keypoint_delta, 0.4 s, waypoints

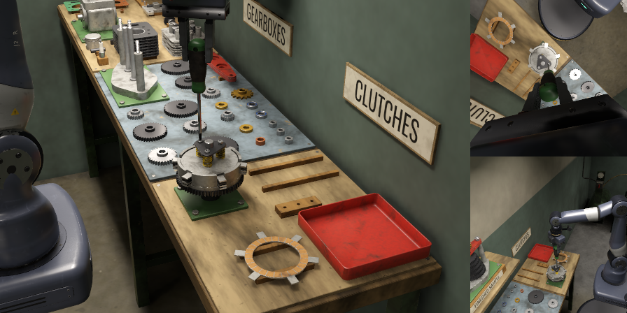R -67 406 1054, 0 100 -1, -98 0 17, 31. Base. Camera 715, 0 51 86, 100 0 0

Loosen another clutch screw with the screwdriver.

R502505500487500526514500470
